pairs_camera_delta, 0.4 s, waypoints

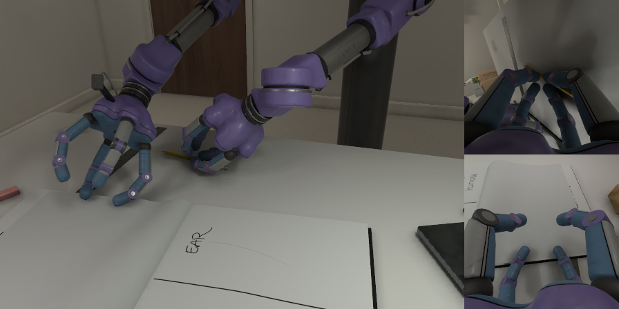R -244 53 730, -27 85 -45, -51 27 82, 79, tips 0 -50 179, 50 0 179, -1 49 179, -50 0 179. L -75 -5 892, -63 41 66, 78 28 56, 15, tips 0 17 178, 18 0 179, 0 -17 179, -18 -1 179. Camera 430, -4 -89 -46

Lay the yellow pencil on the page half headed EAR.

R: position x=+3 y=+6 z=+7 rotation rx=+0.0 ry=+0.0 rz=-0.1 grip=+15 thumb thumb_x=+0 thumb_y=+0 thumb_z=+0 index index_x=+0 index_y=+0 index_z=+0 middle middle_x=-2 middle_y=+15 middle_z=+2 ring ring_x=-7 ring_y=+2 ring_z=+1 | L: position x=+0 y=+2 z=+1 grip=-15 thumb thumb_x=+0 thumb_y=-8 thumb_z=+0 index index_x=-9 index_y=+0 index_z=-1 middle middle_x=+0 middle_y=+9 middle_z=+0 ring ring_x=+8 ring_y=+0 ring_z=+0
